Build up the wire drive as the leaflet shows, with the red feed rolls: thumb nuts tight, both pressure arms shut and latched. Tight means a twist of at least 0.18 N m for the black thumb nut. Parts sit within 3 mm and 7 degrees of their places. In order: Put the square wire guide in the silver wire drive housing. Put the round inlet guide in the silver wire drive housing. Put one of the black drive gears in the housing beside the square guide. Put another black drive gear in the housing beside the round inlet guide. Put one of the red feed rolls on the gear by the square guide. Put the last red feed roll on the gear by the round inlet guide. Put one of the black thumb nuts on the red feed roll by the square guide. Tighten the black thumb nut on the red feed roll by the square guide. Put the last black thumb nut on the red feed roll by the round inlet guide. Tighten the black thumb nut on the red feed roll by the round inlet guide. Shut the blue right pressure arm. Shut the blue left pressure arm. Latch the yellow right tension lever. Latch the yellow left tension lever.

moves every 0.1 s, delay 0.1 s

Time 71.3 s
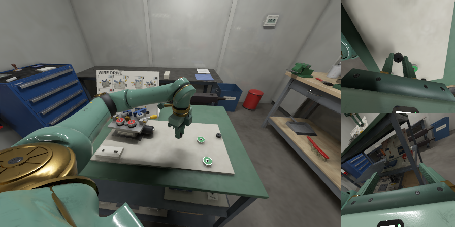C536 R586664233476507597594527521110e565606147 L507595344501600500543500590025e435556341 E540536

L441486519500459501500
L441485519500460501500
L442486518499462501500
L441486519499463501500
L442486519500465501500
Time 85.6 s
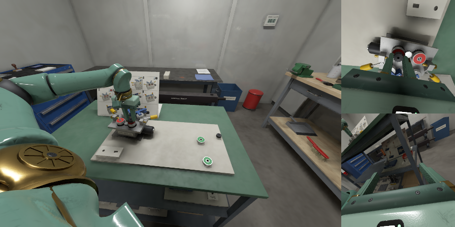C536 R587665233477507597594527521110e565606147 L453591361501600500403501522032e396535316 E540536

hold
hold
hold
L500498500500497500500
L500496500500493500500
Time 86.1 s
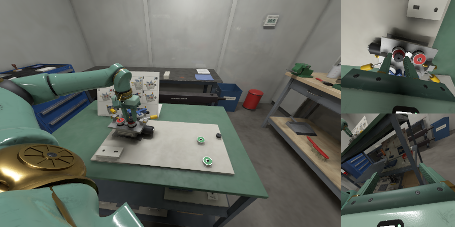C536 R587665234477507597594527521110e565606147 L453590361501600500402501519033e396535317 E540536

L499496500500483500500
L499498499500471500500
L499499499500456500500
L500499500500446500500
L500499500500442500500
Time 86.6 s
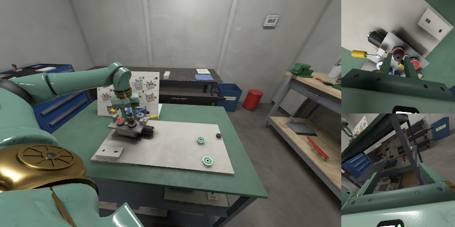C536 R587665234477507597594527521110e565606147 L453589361500600500413500450033e396535317 E540536

L500500500500439499500
L500500499500439499500
L500499500500440500500e499506500
L500499500500440500500
L500500500500439500500
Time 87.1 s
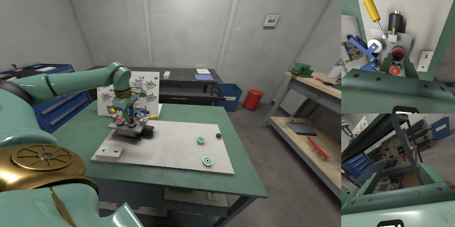C536 R586664233477507597594527521110e565606147 L453589361501600500506500400033e395536316 E540536

L499500499500440500500
L500500499500440500500
L500499500500440500500
L500500500500440499500
L500500500500439499500
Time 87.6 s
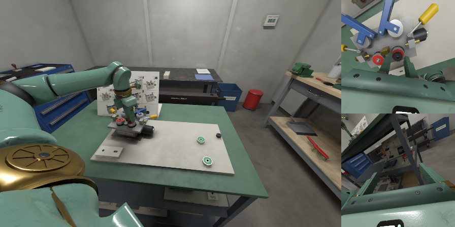C536 R586664233477507597594527521110e565606147 L453589361501600500592499460033e395536316 E540536

L500499499500439500500
L500499500500440500500
L500500500500441500500
L499500500500441500500
L499500499500440500500
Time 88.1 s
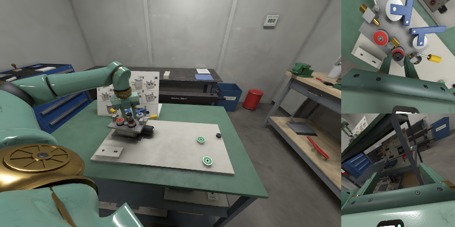C536 R586664233477507597594527521110e565606147 L453589361501600500584499555033e395536316 E540536

L500499500500439500500
L500499500500440500500
L500500500500440499500
L500500499500440499500e499504500
L500500499500440500500
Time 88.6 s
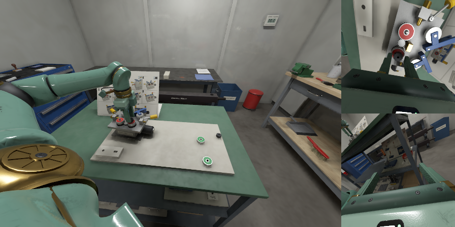C536 R586664233477507597594527521110e565606147 L453589361501600500489500599033e395537316 E540536

L500500500500441500500
L500502500499451499500
L500504500500463499500
L500503500500480500500
L500501499500493500500
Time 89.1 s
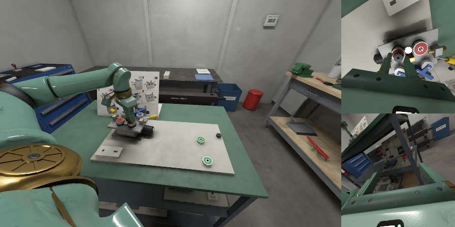C536 R586664233477507597594527521110e565606147 L453590361501600500422500563033e395538317 E540536

hold
hold
L500499500500500500467
hold
hold
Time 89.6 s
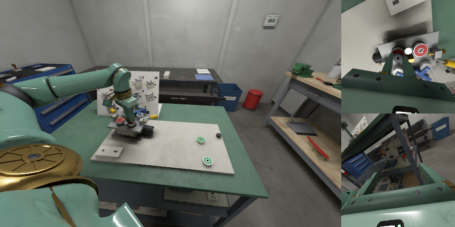C536 R586664233477507597594527521110e565606147 L453590361501600500422500562025e395538316 E540536

hold
L500499499500503500500
L500500499500513500500
L500500499500526500500
L500500499500540500500
L500500499500551501500
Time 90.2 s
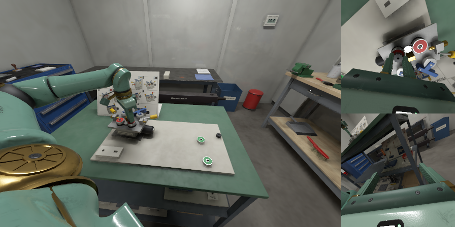C536 R586664233477507597594527521110e565606147 L453590361501600500448500585025e395538316 E540536

L500500499500556501500
L500500499500556500500
L500500499500557500500
L500500499500556500500
L500500500500556500500
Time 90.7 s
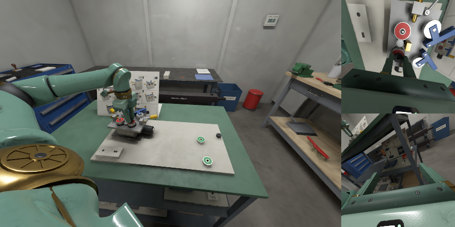C536 R586664233477507597594527521110e565606147 L453590361501600500546500589024e395537316 E540536

L500500500500557500500e500503501
L500500500501557500500
L500500500501557500500
L500500500501556501500
L500500500500557501500
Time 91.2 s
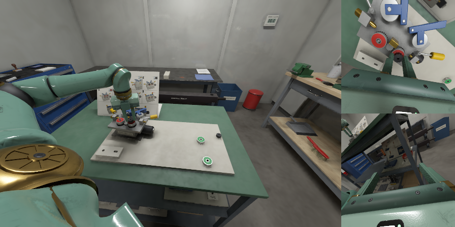C536 R586664233477507597594527521110e565606147 L453590361501600500600499496025e395537316 E540536

L500500500500557500500
L500500500500556500500
L500500500500556500500
L500500500500557500500
L500500500500557500500
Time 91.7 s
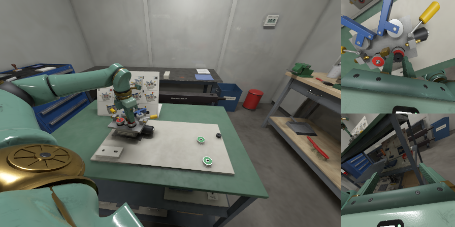C536 R586664233477507597594527521110e565606147 L453590361501600500547499412025e395536316 E540536

L500500500501556500500
L500500500501556500500e500501500
L500500500500556501500
L500499500500557501500
L500499500500556500500
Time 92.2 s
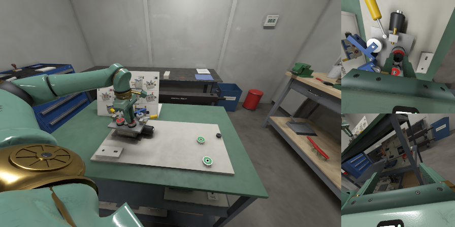C536 R586664233477507597594527521110e565606147 L453590361500600500448500415024e395536316 E540536

L500499499500556500500
L500499499500556500500
L500499499500557500500
L500499499500555500500e501501501
L500499500500546501500
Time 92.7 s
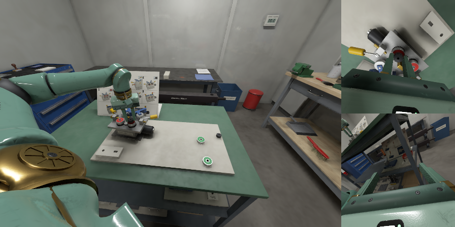C536 R586664233477507597594527521110e565606147 L453590361501600500400501498024e395534316 E540536

L500499500500534501500
L500499500500519500500
hold
hold
L500499499501500500500
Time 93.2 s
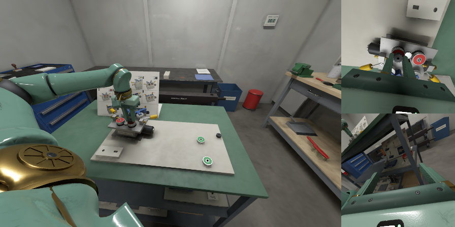C536 R586664233477507597594527521110e565606147 L453590361501600500402501522024e395534316 E540536

hold
L500499499500500500500
L500499499500500500510
L500499500500500500508
L500499500
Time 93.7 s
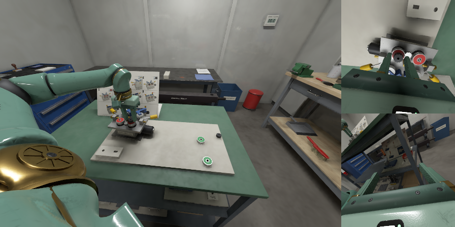C536 R586664233477507597594527521110e565606147 L453590361501600500402501522032e395534316 E540536

hold
hold
L500498499500497500500
L500496499500493500500
L500496500500484500500
